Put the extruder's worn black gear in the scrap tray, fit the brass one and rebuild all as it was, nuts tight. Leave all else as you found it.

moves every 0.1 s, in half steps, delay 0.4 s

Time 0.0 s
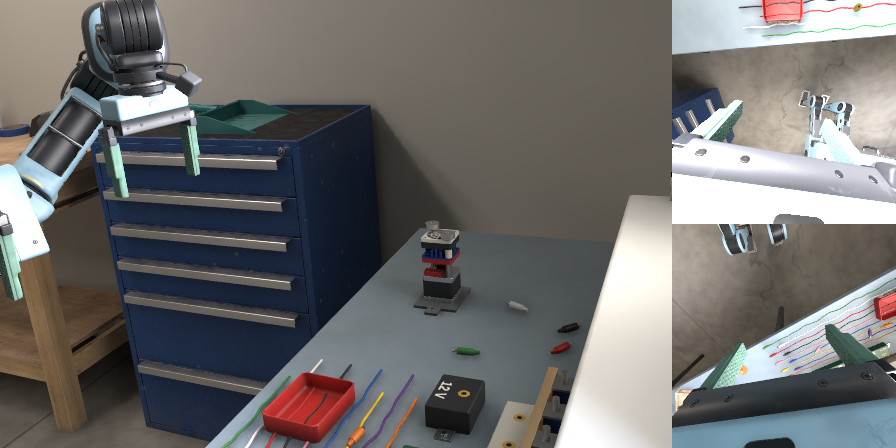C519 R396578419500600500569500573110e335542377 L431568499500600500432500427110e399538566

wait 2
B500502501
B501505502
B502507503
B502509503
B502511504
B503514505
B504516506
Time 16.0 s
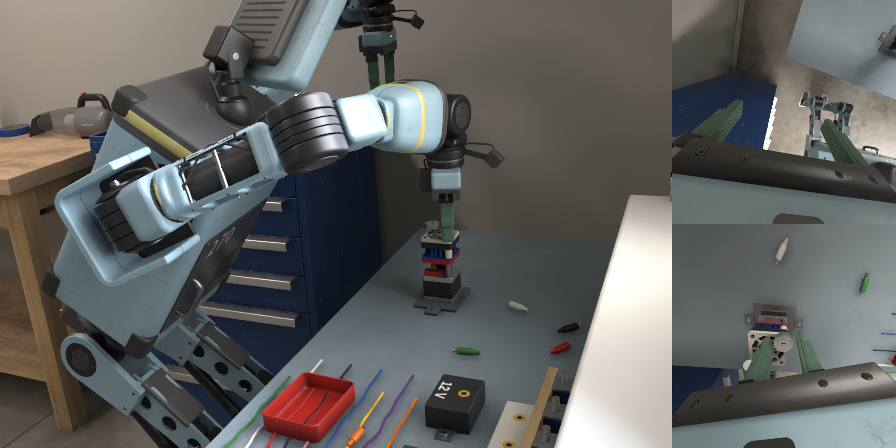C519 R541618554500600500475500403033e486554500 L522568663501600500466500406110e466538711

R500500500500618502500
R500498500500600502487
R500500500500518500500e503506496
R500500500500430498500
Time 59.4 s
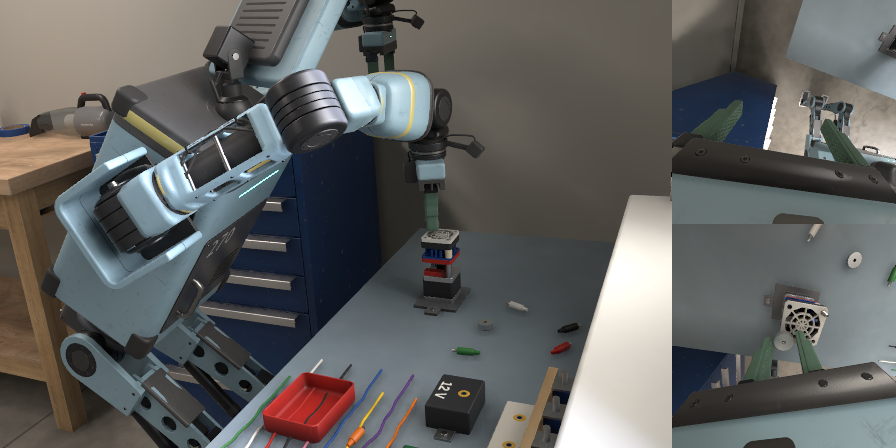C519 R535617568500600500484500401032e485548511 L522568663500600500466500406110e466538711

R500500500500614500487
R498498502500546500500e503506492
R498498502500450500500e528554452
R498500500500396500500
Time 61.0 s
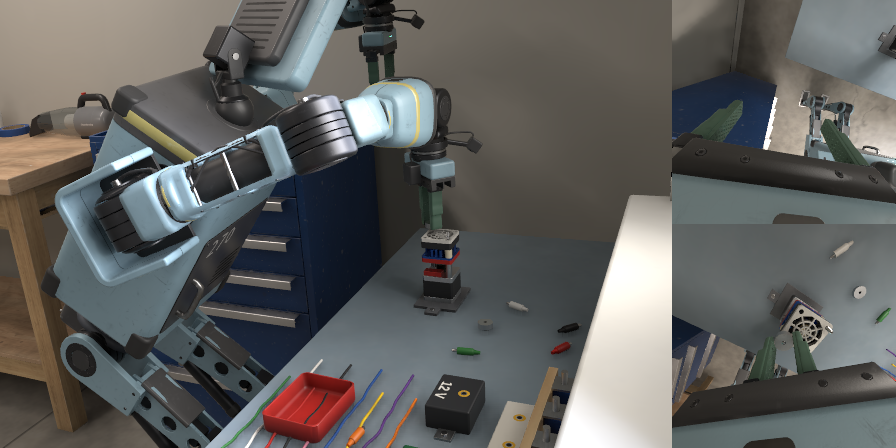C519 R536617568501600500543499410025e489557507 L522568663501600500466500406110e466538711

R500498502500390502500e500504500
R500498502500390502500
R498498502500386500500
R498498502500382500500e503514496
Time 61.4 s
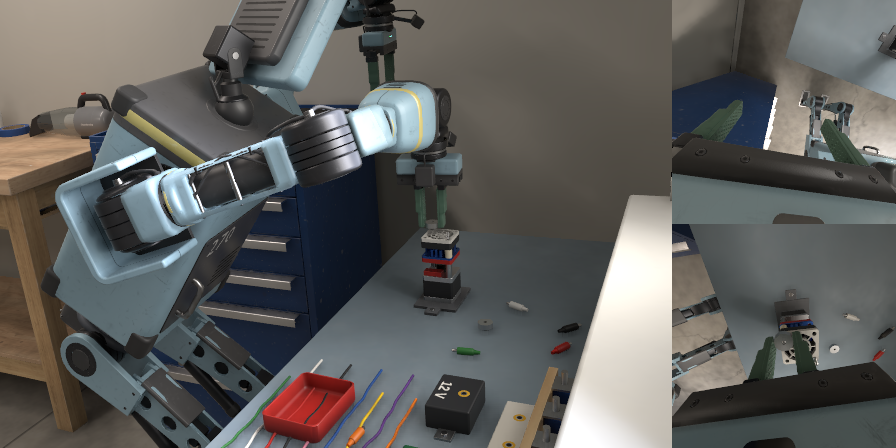C519 R536617568501600500597499477025e490562506 L522568663501600500466500406110e466538711

R498498502500382500500
R498498502500382502500
R498498500500382502500e502512498
R498498500500382500500
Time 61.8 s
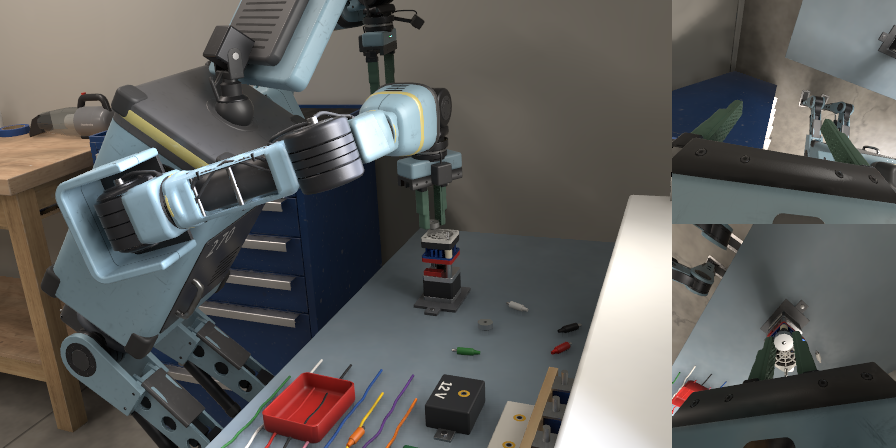C519 R536617568501600500581500558025e491564505 L522568663500600500466500406110e466538711

R498498500500382500500
R498498500500408500500
R498498500500456502500
hold
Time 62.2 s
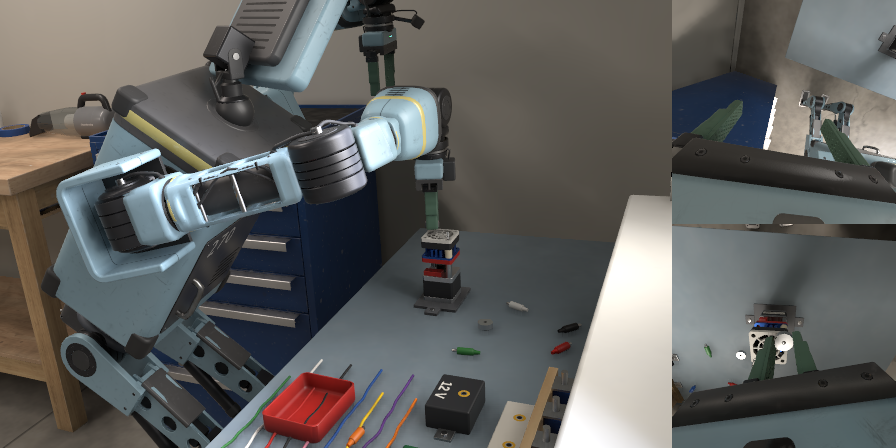C519 R536617568501600500505500600025e491567505 L522568663501600500466500406110e466538711

R498498500500498500500
hold
hold
R498498500500550500510
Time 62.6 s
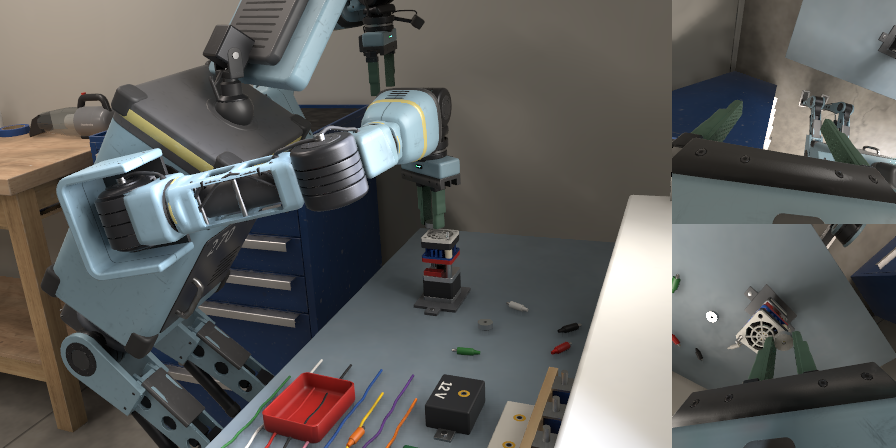C519 R536617568501600500445500583025e492569505 L522568663500600500466500406110e466538711

R496498497500600502508e496484499
R498500498500618502500
R500502500500618500500
R500502502500618500500
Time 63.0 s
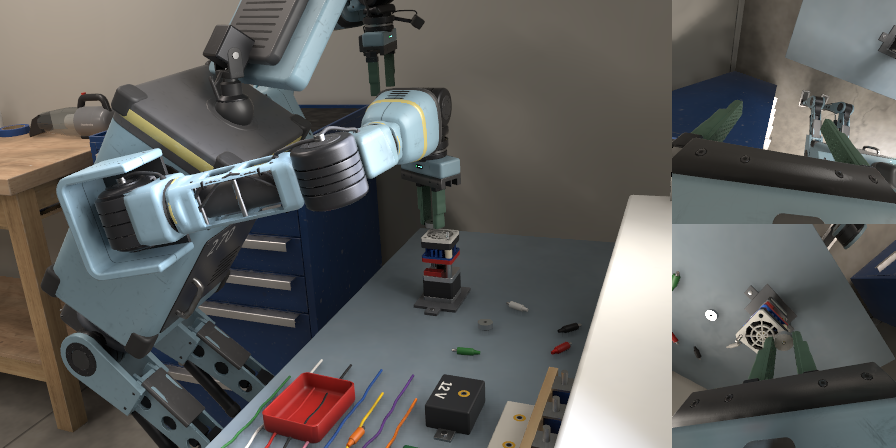C519 R536617568501600500444500583024e492569505 L522568663500600500466500406110e466538711

R500500500500618500500e497484504
R500500500500618500500
R500500500500618500500
R500500500500618500500e497482506
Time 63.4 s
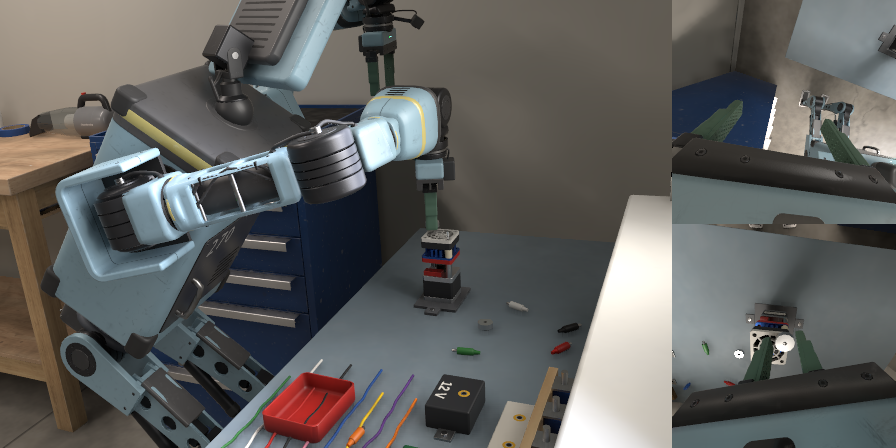C519 R535617568500600500522500598033e491567505 L522568663500600500466500406110e466538711

R500500500500618500500
R500500500500618500500
R500500500500618500500e495478507
R500500500500618500500
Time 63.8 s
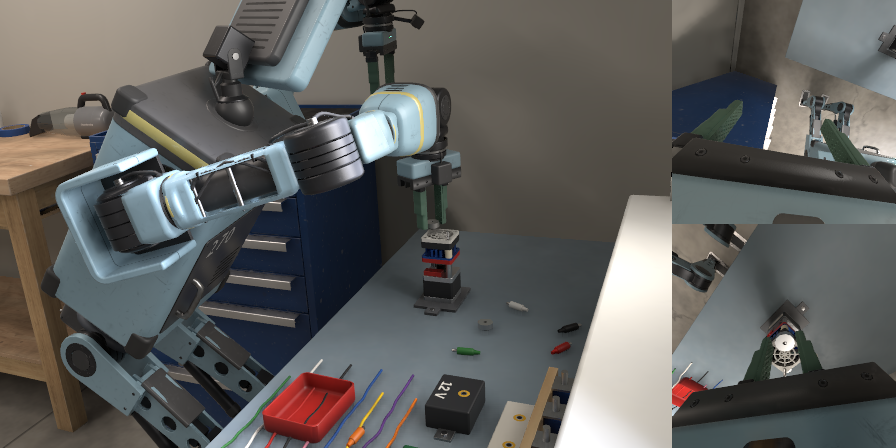C519 R535617568500600500590500543033e490563505 L522568663500600500466500406110e466538711

R500500500500618500500
R500500500500618500500
R500500500500618500500e490470511
R500500500500616500500
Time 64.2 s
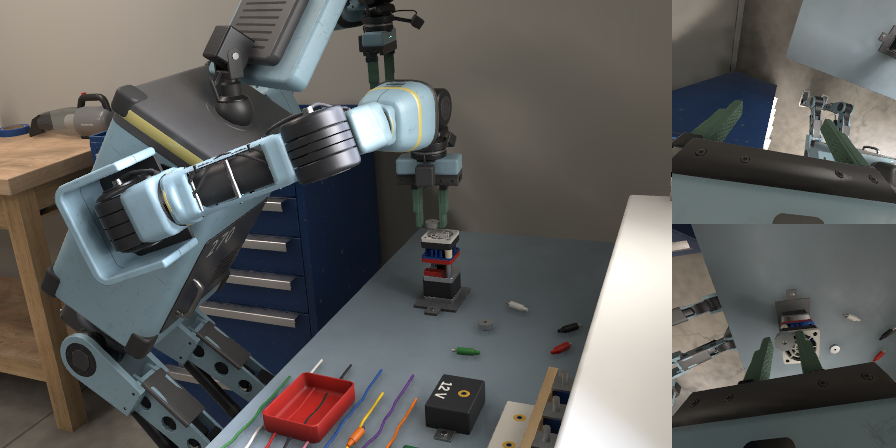C519 R535617568500600500590500457033e489559506 L522568663501600500466500406110e466538711

R500500500500616500500
R500500500500618500500
R500500500500618500500
R500500500500618502500
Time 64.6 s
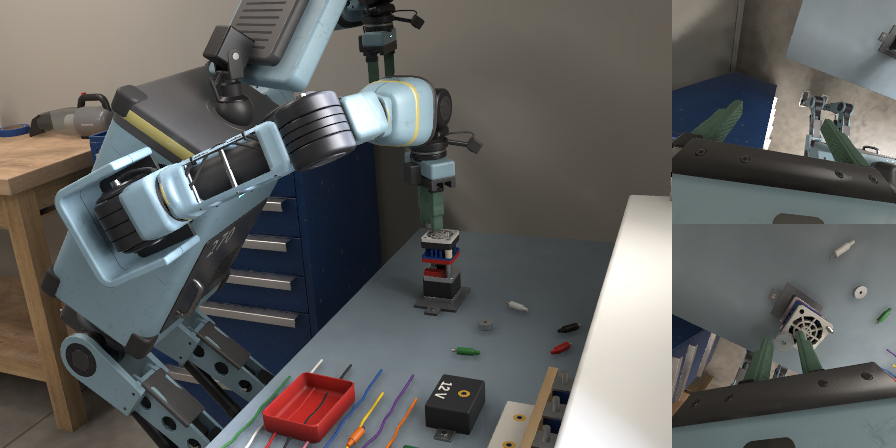C519 R536617568500600500522500402033e488554508 L522568663500600500466500406110e466538711

R500500500500620502500
R500500500498618500500e486468524
R498500500498602500487
R500498500500518500500e503510490
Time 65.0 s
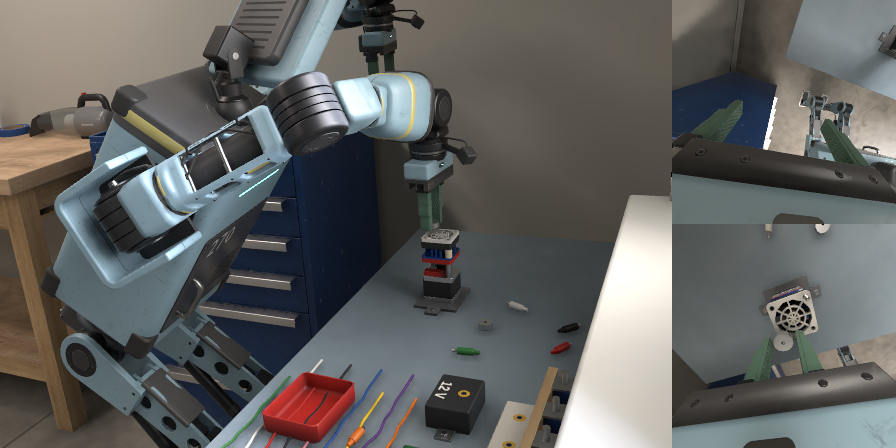C519 R536617568501600500438501421033e486549510 L522568663500600500466500406110e466538711

R500500500502428500500
R498500500502388500500
R498500500500382500500
R498500500500380500500
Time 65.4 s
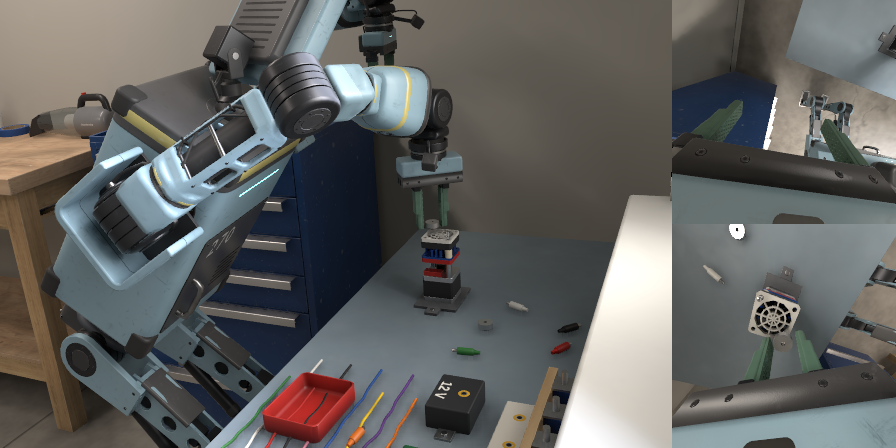C519 R535617568500600500400500495032e483543515 L522568663501600500466500406110e466538711

R498500500500380500500
R498500500500378500500e507520491
R498500500500380500500
R498500500500380500500
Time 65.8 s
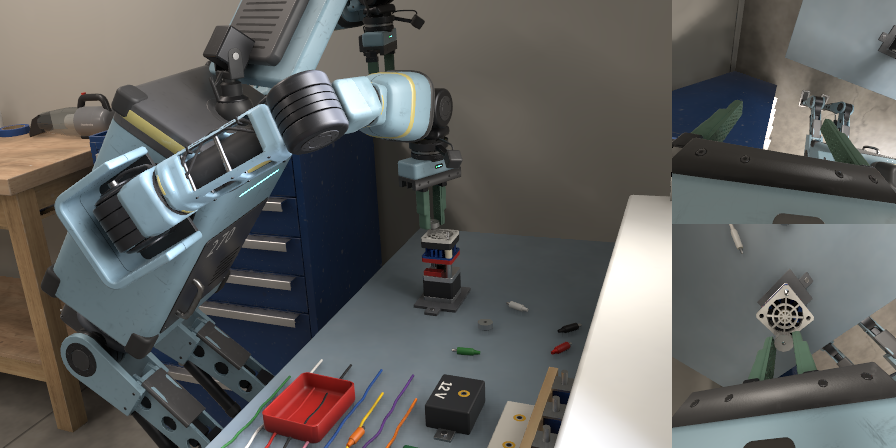C519 R536617568501600500425500433025e486550510 L522568663500600500466500406110e466538711

R498500500500380500500
R498498500500380500500
R498498500500380500500
R498498500500380500500
